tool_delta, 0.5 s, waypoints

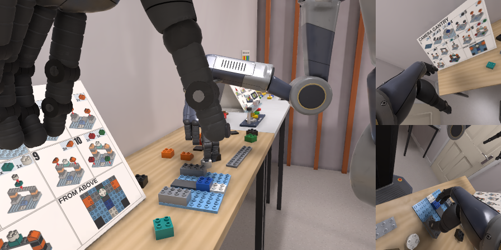R 36 217 562, -1 100 -1, 9 -1 -100, 56, tips 15 11 124, 23 82 125, 6 82 125, -10 40 63, -22 40 58. L -44 37 153, 0 100 0, 98 0 -20, 96, tips 15 12 123, 21 -106 124, 4 -106 125, -13 -107 122, -28 -104 102. Base. Camera 296, -1 26 97, 100 5 0

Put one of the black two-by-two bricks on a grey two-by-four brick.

R538382510501501458499t500500500i500500500m500500500r500500502l501499502 L501500500500500500500 B500500500
